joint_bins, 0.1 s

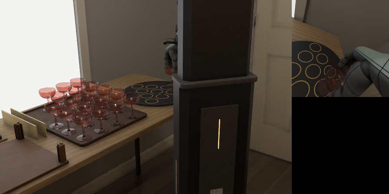R joints 13 20 105 10 -89 -13, 668 -80 934, 0 1 -100, 100 7 0, 74, tips 19 7 149, 31 101 150, 8 101 150, -14 51 68. Torso joints 651. Camera -1223 453 1509, 92 -19 -35, -21 -98 -3

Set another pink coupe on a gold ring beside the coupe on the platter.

128 128 127 128 129 128 132 128 128 128 128 128 128 128 128 128 128 128 128 128
